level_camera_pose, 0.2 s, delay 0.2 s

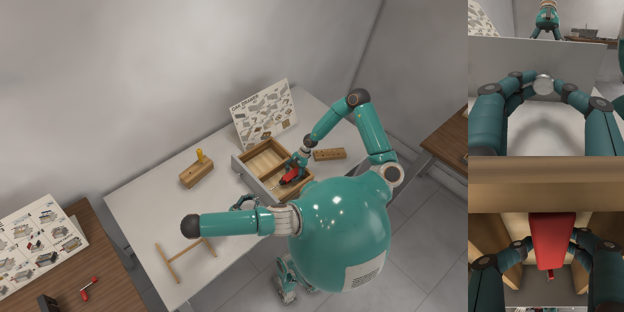R 279 1335 870, -32 92 -24, 63 2 -77, 34, tips 0 -22 142, 12 30 148, -12 30 148. L 81 1328 712, 78 4 62, 62 -1 -79, 20, tips 0 17 144, 12 -20 147, -12 -19 146. Base. Camera 1403, -1 80 60, 100 2 0
R570834468468592476563502423034t500500500i500500500m500500500 L520832428578504562562499421020t500500500i500500500m500500500 B500500500

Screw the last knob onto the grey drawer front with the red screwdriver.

R568834466468592476563502423019t500539475i500461484m500460482 L520832428578504562562499422005t500468482i500532484m500530486
